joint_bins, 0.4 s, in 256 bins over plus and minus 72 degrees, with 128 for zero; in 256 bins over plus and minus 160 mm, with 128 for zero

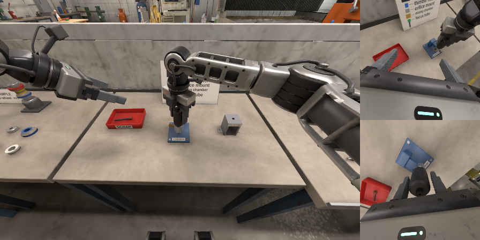R joints 88 11 -86 80 -93 94 112, 465 4 128, 0 0 -100, -68 -74 0, 52. L joints 48 69 -27 126 -93 69 6, 439 206 258, 53 -51 -67, -69 -72 0, 110. Torso joints 438. Base. Head 0 45. Camera 121 0 453, 71 0 -71, 0 -100 0

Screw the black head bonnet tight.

129 128 127 129 129 127 37 121 128 128 128 128 128 128 128 255 128 128 128 128 128 128
